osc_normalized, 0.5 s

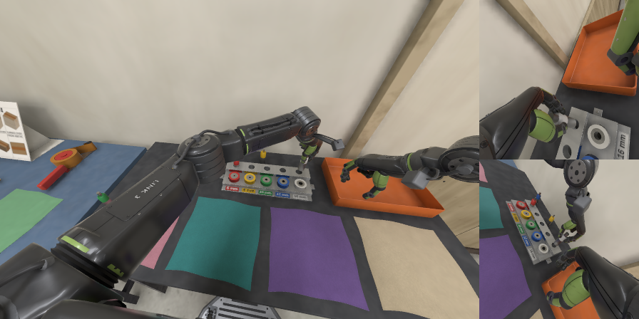R 441 -288 1017, 0 0 -100, 84 55 0, 52, tips 15 13 125, 24 80 126, 6 81 126, -10 40 66, -21 39 59. L 591 -179 971, 1 6 -100, -75 66 3, 16, tips 15 -32 124, 23 -60 125, 5 -66 125, -10 -43 56, -22 -42 51. Base. Head 9 43. Camera 105 8 1400, 72 11 -69, 15 -99 0

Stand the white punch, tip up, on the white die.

[0.000, 0.004, 0.002, 0.000, 0.000, 0.000, -0.08, 0.000, 0.000, 0.000, 0.000, 0.000, 0.000, 0.000, 0.000, 0.000, 0.000, 0.000, 0.000, 0.000, 0.000, 0.000, 0.005, -0.009, -0.084, 0.005, 0.009, -0.005, 0.99, 0.000, 0.000, 0.000, 0.000, 0.000, 0.000, 0.000, 0.000, 0.000, 0.000, 0.000, 0.000, 0.000, 0.000, 0.000, 0.000, 0.000, 0.000, 0.000, 0.000]
